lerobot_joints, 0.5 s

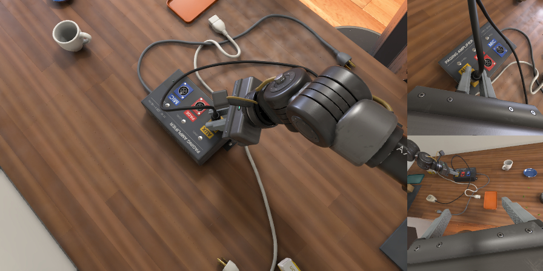R joints 111 31 -69 138 -62 -5 -36, 411 -7 316, 34 72 -61, 90 -43 -1, 110. L joints 24 84 -24 129 -58 -24 -66, 476 454 72, 63 -9 -77, -14 -99 0, 18. Torso joints 695. Camera 422 691 737, 10 -29 -95, -99 -9 -8
{"right_j1.pos": 110.7, "right_j2.pos": 31.3, "right_j3.pos": -68.7, "right_j4.pos": 138.4, "right_j5.pos": -62.4, "right_j6.pos": -4.9, "right_j7.pos": -35.8, "right_grip.pos": 100, "left_j1.pos": 23.9, "left_j2.pos": 84.0, "left_j3.pos": -24.0, "left_j4.pos": 128.9, "left_j5.pos": -57.6, "left_j6.pos": -24.0, "left_j7.pos": -65.8, "left_grip.pos": 16, "t1.pos": 694.7}

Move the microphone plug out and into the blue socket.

{"right_j1.pos": 110.7, "right_j2.pos": 31.2, "right_j3.pos": -68.7, "right_j4.pos": 138.3, "right_j5.pos": -62.4, "right_j6.pos": -5.0, "right_j7.pos": -35.9, "right_grip.pos": 100, "left_j1.pos": 27.8, "left_j2.pos": 84.1, "left_j3.pos": -22.4, "left_j4.pos": 129.7, "left_j5.pos": -62.7, "left_j6.pos": -21.6, "left_j7.pos": -62.8, "left_grip.pos": 0, "t1.pos": 695.1}
